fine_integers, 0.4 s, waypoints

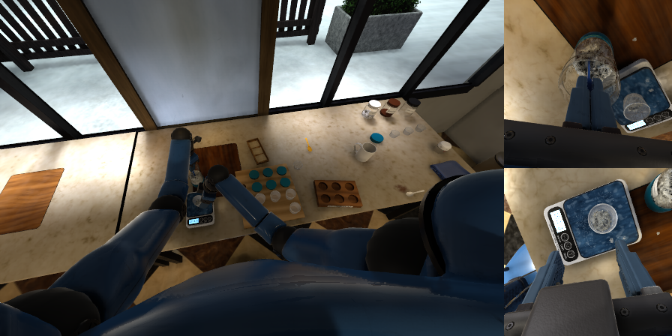R 461 139 159, 7 42 -91, 98 -18 0, 66. L 640 198 151, 0 11 -99, -74 -67 -7, 6. Base. Head -10 57. Camera 100 -12 922, 53 -10 -84, -18 -98 0
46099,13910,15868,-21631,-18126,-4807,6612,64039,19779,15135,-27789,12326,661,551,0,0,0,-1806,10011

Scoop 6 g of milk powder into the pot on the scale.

46058,13895,15902,-21631,-18128,-4814,6612,63498,21215,18989,-28217,12305,-1137,0,1,-6,-4,-1806,10000
